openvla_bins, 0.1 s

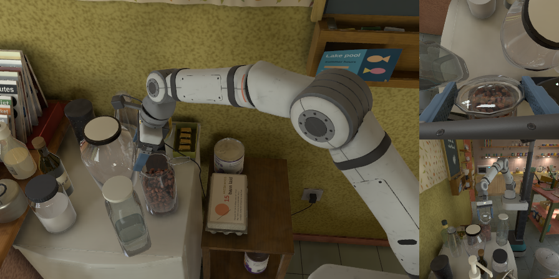R -182 32 933, -40 66 63, -15 -73 67, 86. Camera 1803, -1 -68 -73

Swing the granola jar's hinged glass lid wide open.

124 129 128 128 133 123 197
